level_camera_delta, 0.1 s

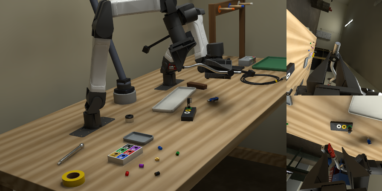R 107 355 1464, 32 91 -25, 7 25 97, 41. L 298 382 1464, -19 -9 -98, 9 -99 8, 23. Camera 544, -2 29 96, 100 7 0

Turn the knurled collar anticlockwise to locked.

R502499501542510501499 L500500500500500500490
